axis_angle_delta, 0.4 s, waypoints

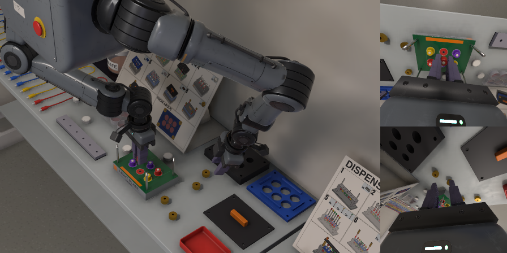R 352 -192 101, -4 39 -92, -48 -81 -32, 29. L 195 -17 91, 0 0 -100, 9 100 0, 17. Base. Camera -609 -1149 1381, 51 58 -64, 77 -63 4

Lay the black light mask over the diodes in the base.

right position: 4.6 2.0 -0.3; rotation: 0.17 -0.46 0.87 40.6
left position: 0.0 0.0 0.0; gripper: 0.0
base: 0.0 0.0 0.0
